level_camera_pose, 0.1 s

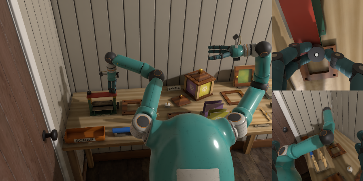R 358 584 1124, -96 19 22, 25 16 95, 126, tips 0 -75 146, 12 74 147, -12 74 147. L -171 936 1329, 0 100 1, 19 -1 98, 19, tips 0 18 145, 12 -17 146, -12 -18 146. Base. Camera 1878, -2 58 81, 100 3 0
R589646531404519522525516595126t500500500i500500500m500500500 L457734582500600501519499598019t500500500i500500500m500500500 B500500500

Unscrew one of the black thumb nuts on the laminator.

R590646531 L457734582500600501467499594004t500484494i500511496m500514495
